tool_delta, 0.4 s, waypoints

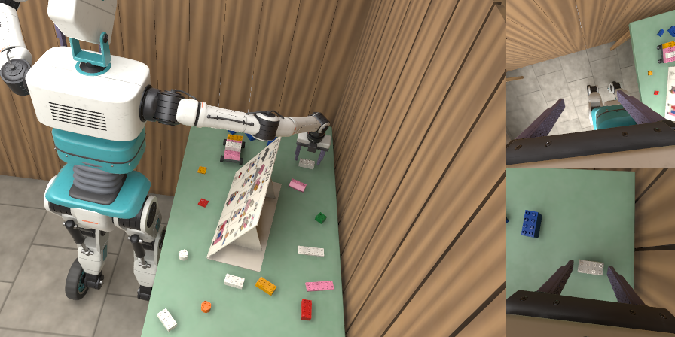R 383 1403 1360, 4 98 20, 98 0 -20, 82. L -483 987 1405, 0 100 0, 98 0 -18, 128. Base. Camera 2182, 8 74 67, 99 -11 0

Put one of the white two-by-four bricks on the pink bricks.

R496501519500500500500 B500500500
